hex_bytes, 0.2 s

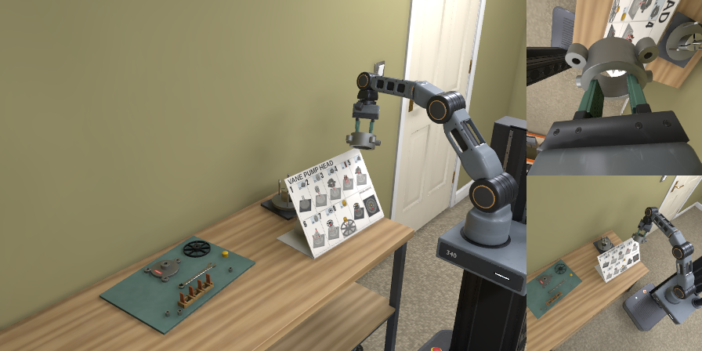R 370 742 1908, -9 95 -30, -96 -1 28, 39. Base. Camera 1097, -1 43 90, 100 2 0

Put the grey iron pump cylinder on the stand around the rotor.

8008008008008008005B67B07FF845
